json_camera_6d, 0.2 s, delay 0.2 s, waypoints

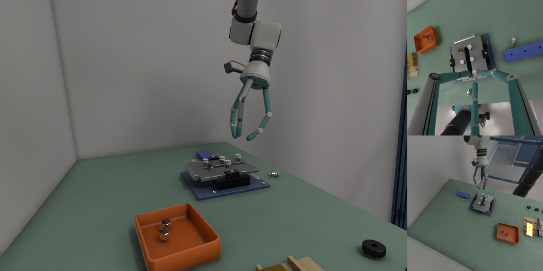R 101 -3 659, -26 96 -13, 42 23 88, 29, tips 0 -21 199, 18 11 200, -18 10 200. Base. Camera 1111, -6 -98 -19
{"arm": {"position": [0.101, -0.003, 0.659], "rotation": [-0.869, -0.174, 0.462, 0.420, 0.232, 0.877], "gripper": 0.029, "thumb": [0.000, -0.021, 0.199], "index": [0.018, 0.011, 0.200], "middle": [-0.018, 0.010, 0.200]}, "base": [0.000, 0.000, 0.000]}

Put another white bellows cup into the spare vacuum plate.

{"arm": {"position": [0.104, 0.014, 0.680], "rotation": [-0.902, -0.426, 0.071, 0.040, 0.082, 0.996], "gripper": 0.028, "thumb": [0.000, -0.021, 0.200], "index": [0.017, 0.010, 0.200], "middle": [-0.017, 0.010, 0.199]}, "base": [0.000, 0.000, 0.000]}
